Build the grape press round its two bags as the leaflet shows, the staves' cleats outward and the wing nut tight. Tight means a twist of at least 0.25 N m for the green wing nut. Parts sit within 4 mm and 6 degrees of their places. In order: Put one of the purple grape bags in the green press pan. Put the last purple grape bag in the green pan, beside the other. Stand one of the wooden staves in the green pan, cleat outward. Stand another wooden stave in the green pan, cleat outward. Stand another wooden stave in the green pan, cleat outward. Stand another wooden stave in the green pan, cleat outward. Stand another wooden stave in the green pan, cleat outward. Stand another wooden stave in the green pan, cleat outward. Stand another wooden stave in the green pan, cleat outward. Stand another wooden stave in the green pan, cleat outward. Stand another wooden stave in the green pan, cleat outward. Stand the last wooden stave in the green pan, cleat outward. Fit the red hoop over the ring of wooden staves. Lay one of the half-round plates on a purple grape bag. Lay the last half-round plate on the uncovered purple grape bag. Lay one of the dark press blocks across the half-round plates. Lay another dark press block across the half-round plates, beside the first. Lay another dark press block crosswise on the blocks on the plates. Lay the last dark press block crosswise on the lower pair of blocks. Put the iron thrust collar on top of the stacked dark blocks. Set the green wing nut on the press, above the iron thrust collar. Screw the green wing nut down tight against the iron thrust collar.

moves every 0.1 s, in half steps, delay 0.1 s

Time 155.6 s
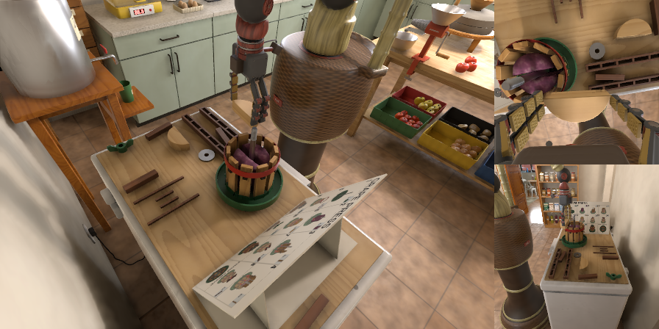C548 R508610404499600501443499582116e548458454

R538512404497490497500
R523508434
R509500470
R504496493
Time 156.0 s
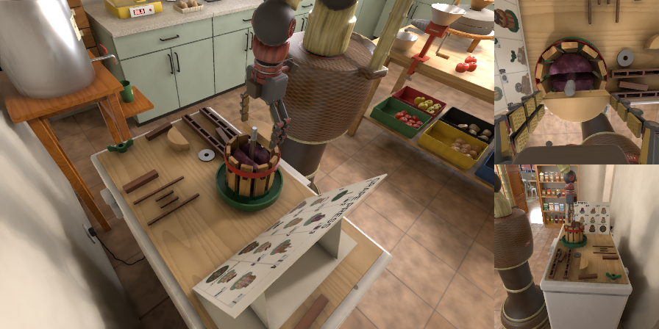C548 R516614385500600501435499576116e549463442

hold
hold
hold
hold
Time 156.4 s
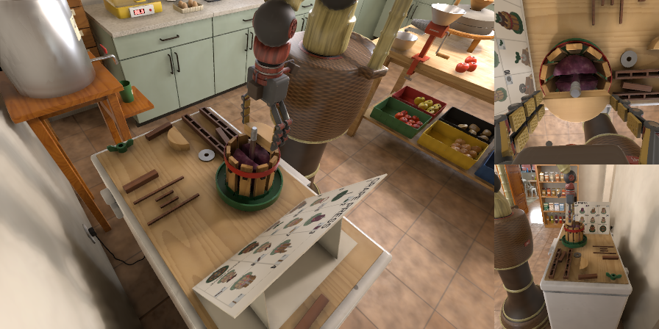C548 R517613385500600500435500576116e549463442

hold
R500498503
hold
hold
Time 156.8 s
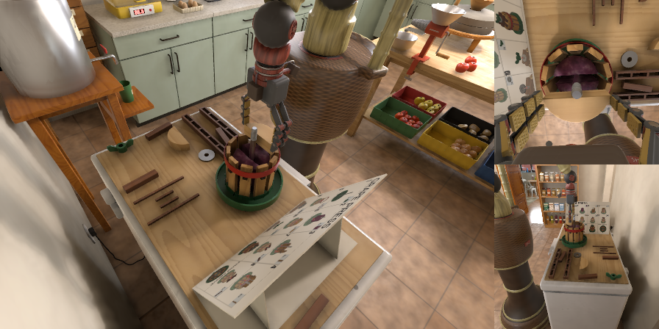C548 R516614384500600500435500576116e549463442

hold
R496502499
R491508495500502500500
R493514496
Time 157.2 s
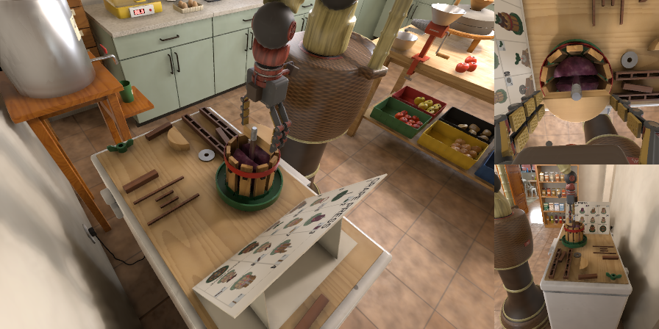C548 R516614384500600500435500576116e549463441

R497518500
R502520504
R502522504
R503520503
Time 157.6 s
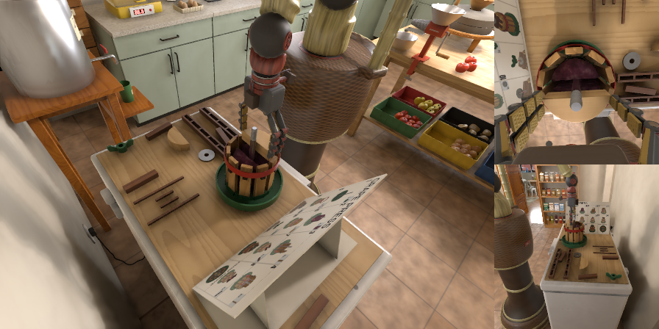C548 R515619383500600500436500577116e547466438

R501518501500500500512
R500510503
R502502504
hold
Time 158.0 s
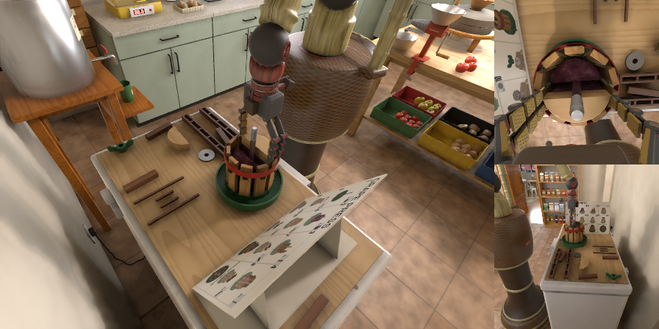C548 R515623383500600500436500577116e546468436

hold
hold
hold
hold
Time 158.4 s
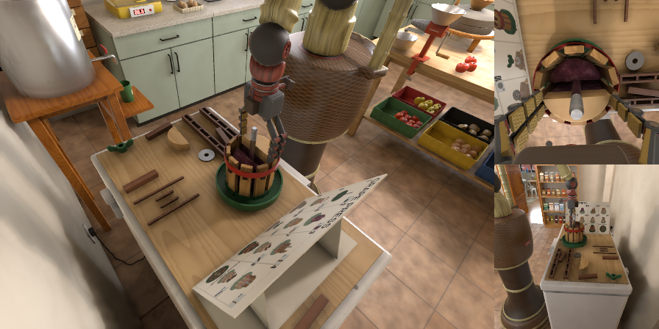C548 R515623383500600500436500577118e546468436

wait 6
R502496504
hold
hold
hold
R499484504
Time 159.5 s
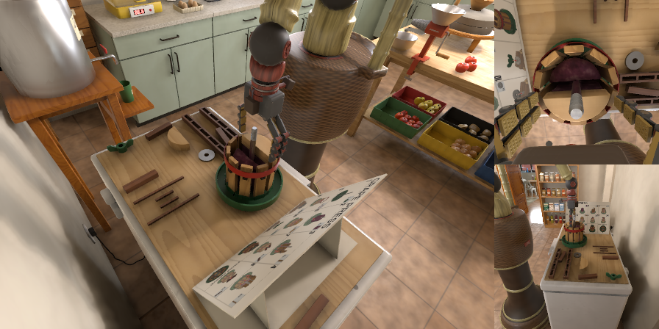C548 R515623383500600500436500577128e546468436

R492470503500500500504
R462464500500502500500
R428468501500504500500
R390476507500506500500
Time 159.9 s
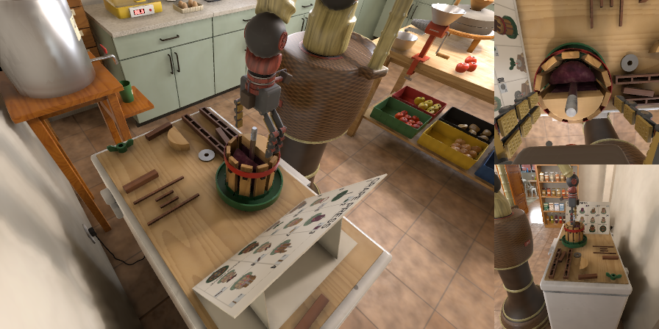C548 R508617383500600500437500577132e543466439

R369482514500506500500
R367492537500506500500
R377504558
R394524582500502503500
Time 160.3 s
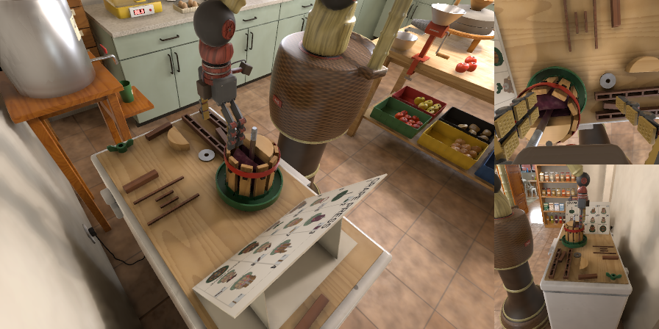C548 R485616387502600500439501580132e534469440

R408542592
R421560596
R427574593
R431588589
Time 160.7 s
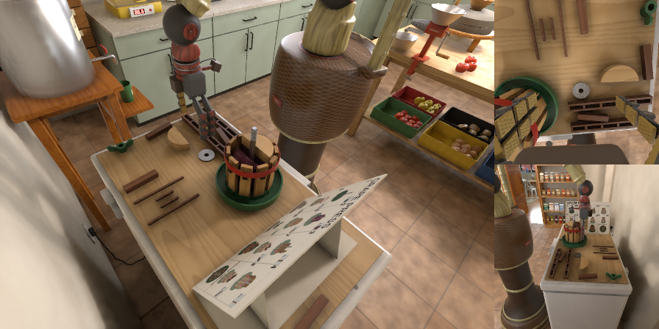C548 R466625405501600500440501580132e521474446

R434592583500502503500
R436596580
R442592574
R455574560
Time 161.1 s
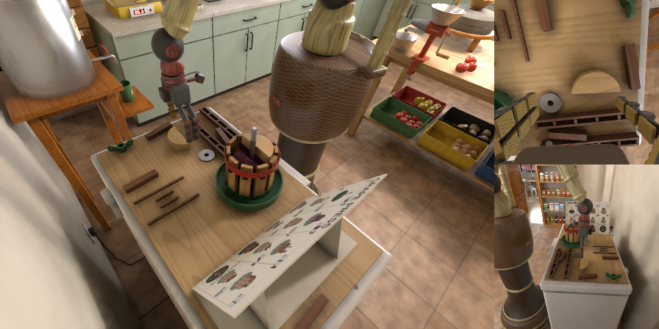C548 R452644421502600500441501581132e506487450

R470548541
R487522520
R499506507
hold
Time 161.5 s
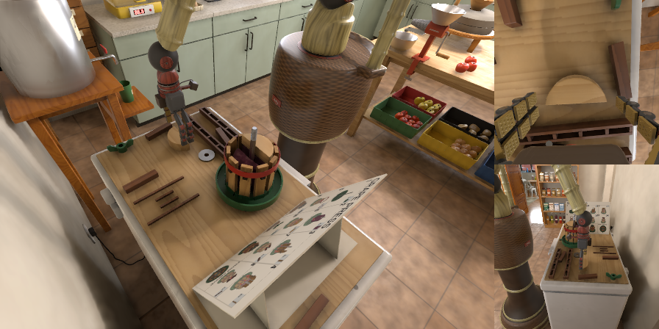C548 R447654428501600500441500581132e498496453

hold
hold
hold
R501512501
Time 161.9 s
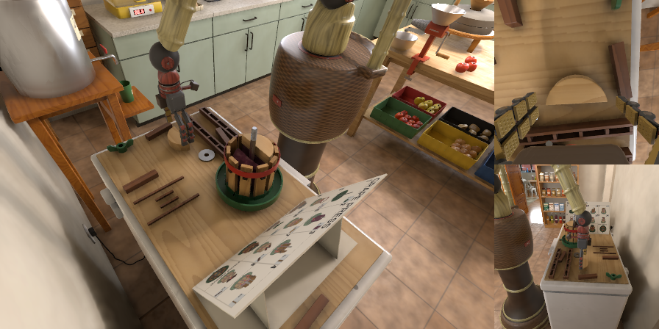C548 R447654428500600500441500581132e498496453

R503524500499498501471
R503522500
R500506500
hold
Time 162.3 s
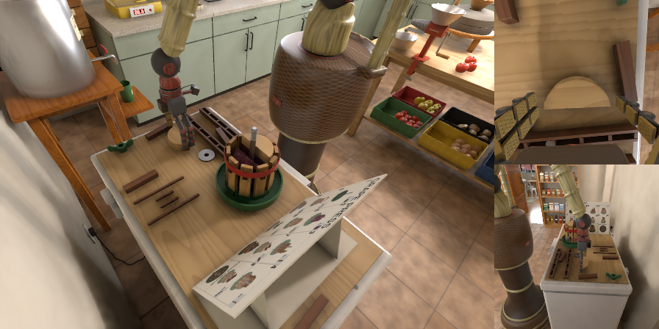C548 R447658427500600500440500580132e497499452

hold
hold
hold
hold
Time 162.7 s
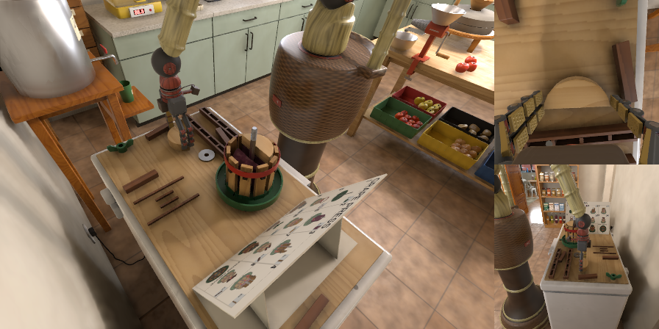C548 R447657428499600500440500580117e497499452

hold
hold
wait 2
R503484500
R507466493
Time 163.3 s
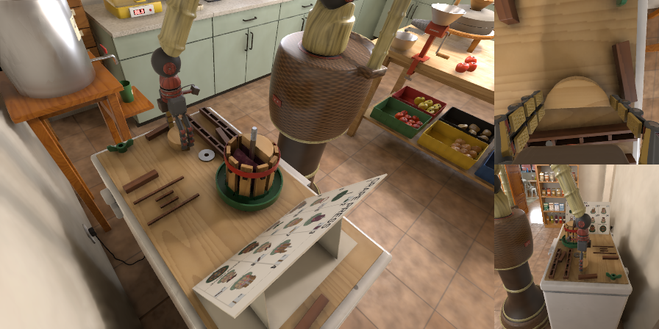C548 R447657428500600500440500580116e497498452

R522440474
R541420456501498499500
R552404442
R559400434
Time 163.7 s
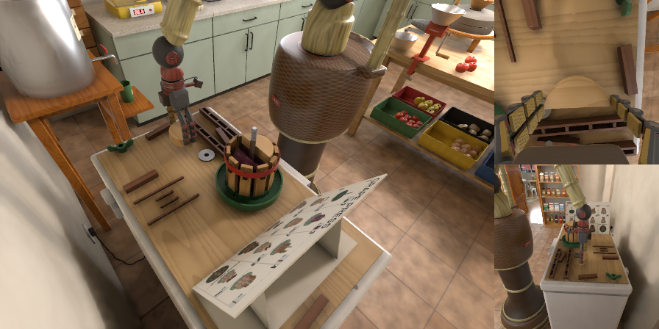C548 R452645421499600500439500580116e503491451

R560400430499498499500
R561402429
R564402428500498497500
R568406430500498497500
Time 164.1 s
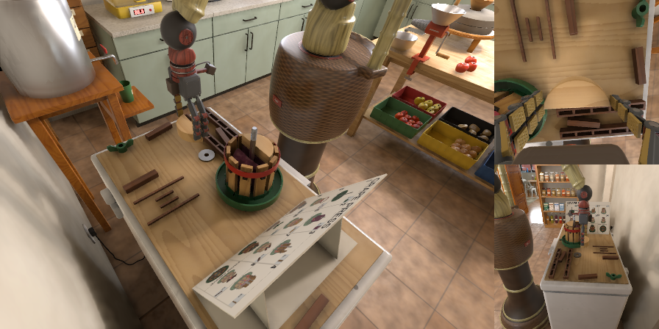C548 R464626407499600500439500579116e517477447

R575414428
R585428429499498499500
R597450429499496499500
R607476430
